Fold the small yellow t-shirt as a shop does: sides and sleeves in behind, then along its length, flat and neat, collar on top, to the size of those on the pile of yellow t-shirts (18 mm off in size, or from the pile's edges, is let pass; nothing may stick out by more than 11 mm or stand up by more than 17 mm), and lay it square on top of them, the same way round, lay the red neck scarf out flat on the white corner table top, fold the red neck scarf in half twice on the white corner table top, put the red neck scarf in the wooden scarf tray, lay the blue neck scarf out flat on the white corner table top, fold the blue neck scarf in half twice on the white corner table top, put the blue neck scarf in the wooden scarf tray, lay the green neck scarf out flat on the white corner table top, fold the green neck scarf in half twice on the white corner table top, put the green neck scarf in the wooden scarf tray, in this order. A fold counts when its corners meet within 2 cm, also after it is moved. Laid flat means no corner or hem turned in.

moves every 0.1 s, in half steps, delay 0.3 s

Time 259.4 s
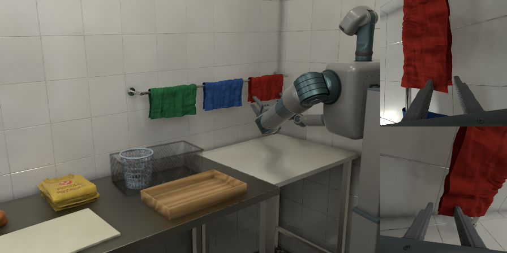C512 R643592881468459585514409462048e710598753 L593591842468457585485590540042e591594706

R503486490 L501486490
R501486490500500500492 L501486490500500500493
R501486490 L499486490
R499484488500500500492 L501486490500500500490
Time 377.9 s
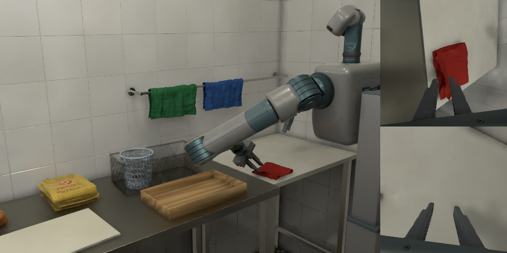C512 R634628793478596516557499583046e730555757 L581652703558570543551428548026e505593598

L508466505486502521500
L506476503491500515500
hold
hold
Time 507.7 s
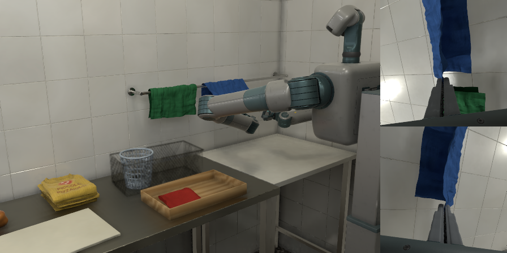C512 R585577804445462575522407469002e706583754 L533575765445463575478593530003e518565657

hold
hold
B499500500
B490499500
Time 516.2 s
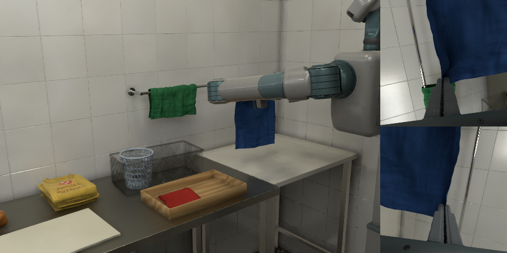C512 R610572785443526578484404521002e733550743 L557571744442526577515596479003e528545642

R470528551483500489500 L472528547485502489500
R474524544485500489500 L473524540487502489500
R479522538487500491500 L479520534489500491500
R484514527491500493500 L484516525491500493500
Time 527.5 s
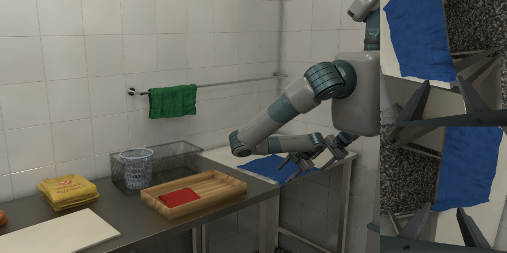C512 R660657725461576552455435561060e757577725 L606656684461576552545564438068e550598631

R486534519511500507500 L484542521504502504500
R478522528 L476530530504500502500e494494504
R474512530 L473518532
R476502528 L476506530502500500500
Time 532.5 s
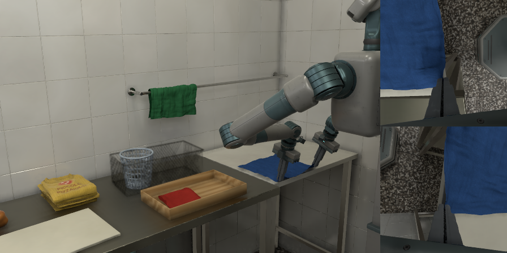C512 R658659728478593530445463575002e748568733 L603662687487598517558521421002e540589631

R502438496494500495500 L500428496502500502500
R502434496494500495500 L500426496502500502500
R502434496494500495500 L500424496e490462521
R502432496492500495500 L500426496e490460523
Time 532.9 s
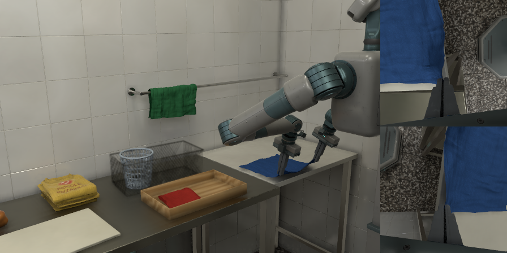C512 R658653728479594528444465575002e749564735 L603655687487597518558523422002e539586632

R502432496491500493500 L500426496
R502432496491500493500 L500426496498500498500
R500434496493500493500 L500428496
R500438496494500495500e491458513 L500434496496500498500e488448525
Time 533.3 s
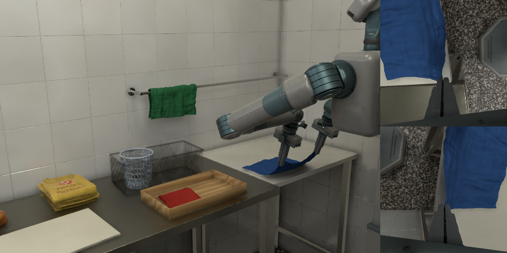C512 R659642727482595524443470577002e749558736 L603643687486597519558524422002e537580635

R500444496494500495500 L500440498e486436527
R502452496 L500450498e488440525
R502462496496500496500 L500460496498500498500
R502470496 L500470496
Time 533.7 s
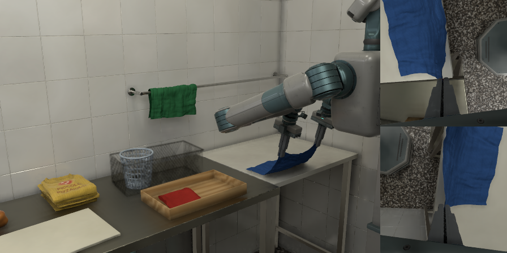C512 R659631727486597520442476578002e748552738 L603631687487597518558522421002e536574638

R500482496498500498500
L500490496
hold
hold
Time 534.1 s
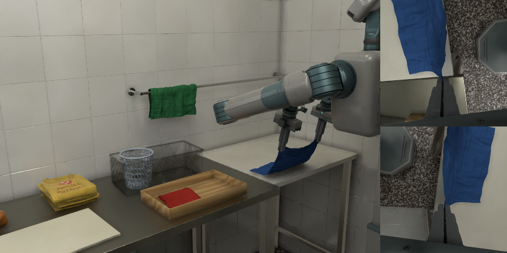C512 R659625727487598517442478578002e748547740 L603625687487598517558521421002e534566642

hold
R503488494 L503490494e496486504
R507478487498500498500 L505482490498500498500e495472508
R509470485 L507476487e495462512
R509468483 L507474485496500498500e493460513
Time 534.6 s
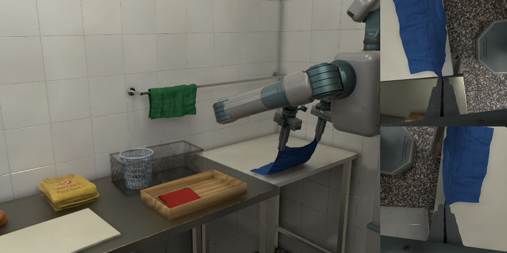C512 R659624727487598517442479579002e748546740 L603624687488598517558521421002e534565642

R507476487 Le495472508
R503488492498500498500
R500500498 L500500496498500498500
R496512502496500496500 L498510500496500496500
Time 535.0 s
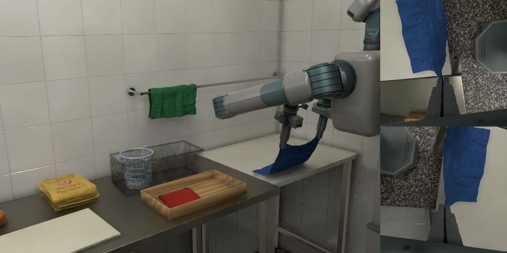C512 R660621726488598516442480579002e748544740 L604621686488598516558520421002e534561644

R493522507494500495500 L496520504494500495500
R489530513489500491500 L493528509489500491500
R486536519487500489500 L491534513487500489500
R482538524485500487500 L485536517485500487500
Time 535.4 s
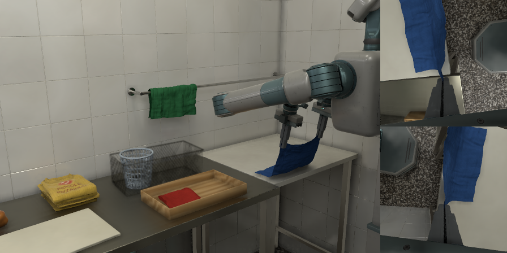C512 R660621725489598515441482579002e748544740 L605621685489598514558518421002e534559644

R478538526483500487500 L484536523483500487500
R476534528481500488500 L478532528483500485500
R476530530481500486500 L477530532483500485500
R475526532481500486500 L475528532483500485500
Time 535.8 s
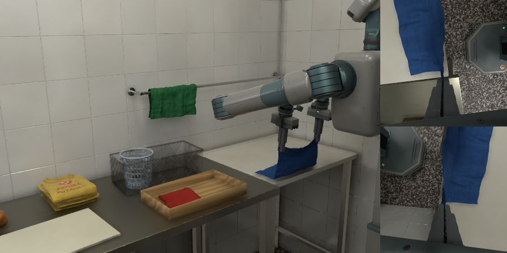C512 R658627729495600507441491580002e744546741 L603626688495600506559508420002e533561642

R473524534483500485500 L473526534483500485500
R473522536483500487500 L473522536483500487500
R473520538485500489500 L473520538485500487500
R473518538485502489500 L473518538485500489500
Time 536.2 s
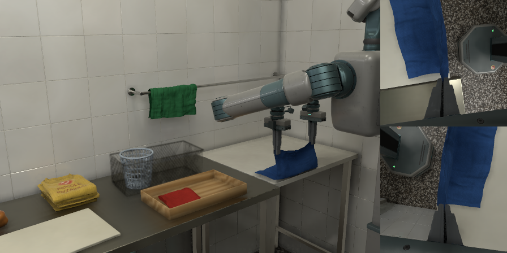C512 R654632734503600496440505580002e737548743 L599632694503600496559495419002e533563641

R471518539485500489500 L473520538485500489500
R471520537485500487500 L473520536485500489500
R473524536487500489500 L471524537485500489500
R473528534487500489500 L473528534487500489500
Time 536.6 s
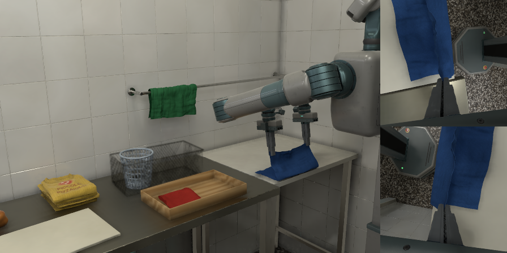C512 R651635740509599487441515579002e728550744 L595635699509599488558484420002e534564643

R475532532489500491500 L475532532487500491500
R476536530489500491500 L476536530489498491500
R478538526489500491500 L478538526489500491500
R480542526489500491500e423526488 L478542524489500493500
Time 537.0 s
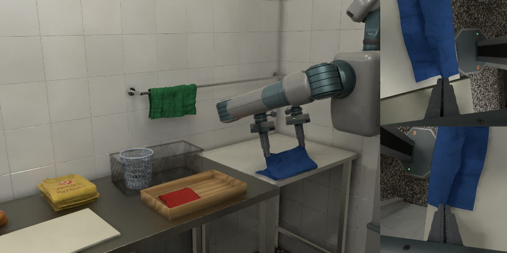C512 R645640747516596478443527577002e717552745 L590640707516596478557473422002e538565646

R480544524491500493500e425528486 L480544524489500493500
R482544522491500493500e424526484 L482546522492500495500
R485542517494500495500 L485542517494500495500
R489536513494500495500 L489538513496500496500
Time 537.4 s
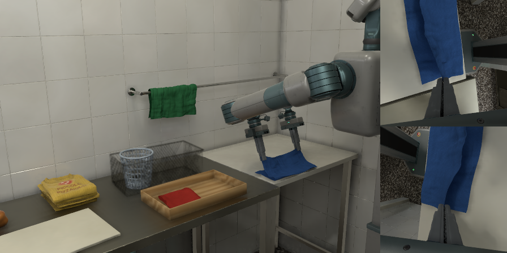C512 R642647752521593471445536575002e706557744 L587646711521593471555464425002e544568650

R493528509 L493528507496500496500
R494520504498500496500 L494522504
R496512502
hold
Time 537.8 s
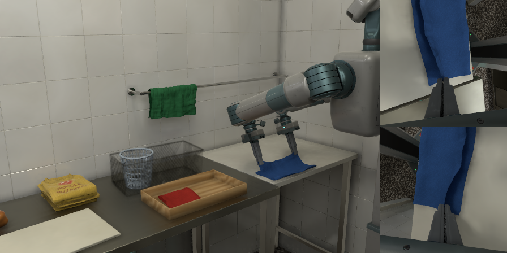C512 R639654755524591467446541573002e696561742 L585653715524591467554459426002e551571654

hold
hold
hold
R505490492502500502500 L505490492
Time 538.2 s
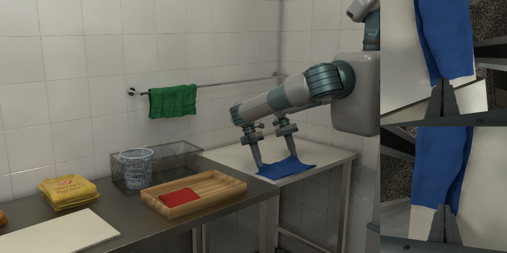C512 R639656756525591466446542573002e692563740 L584656716525591466554458427002e554572656

R511480485 L511482483502500502500
R518466474506500505500 L518468472506500503500
R523456466508500505500 L525456462508500505500e451484470
R529450459509500507500 L528450455509500507500
R531446457509500507500 L532448453509500507500
